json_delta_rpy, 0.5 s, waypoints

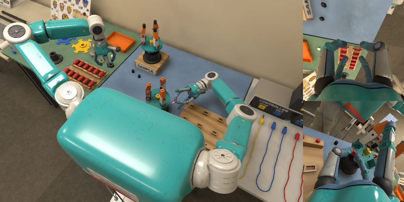R 377 -25 123, -82 55 -16, 56 83 -3, 8, tips 0 -11 123, 85 0 118, 0 10 123, -84 0 118. L 368 384 224, 0 0 -100, -60 -80 0, 44, tips 0 29 123, 29 0 123, 0 -29 123, -29 0 123. Base. Camera -176 -183 932, 50 28 -82, 46 -89 -2

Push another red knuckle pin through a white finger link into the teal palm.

{"right": {"position": {"x": -7.9, "y": 28.3, "z": -3.9}, "rotation": {"roll": 5.5, "pitch": 8.0, "yaw": -0.2}, "grip": 0.00, "thumb": {"thumb_x": 0.0, "thumb_y": 8.3, "thumb_z": -4.4}, "index": {"index_x": 0.8, "index_y": 0.0, "index_z": -0.2}, "middle": {"middle_x": 0.0, "middle_y": -13.3, "middle_z": -7.4}, "ring": {"ring_x": -0.9, "ring_y": 0.0, "ring_z": -0.5}}, "left": {"position": {"x": -0.4, "y": -0.1, "z": 0.1}, "thumb": {"thumb_x": 0.0, "thumb_y": 0.1, "thumb_z": 0.0}, "index": {"index_x": -0.3, "index_y": 0.0, "index_z": -0.1}, "middle": {"middle_x": 0.0, "middle_y": -0.1, "middle_z": -0.1}, "ring": {"ring_x": -0.1, "ring_y": 0.0, "ring_z": -0.1}}}
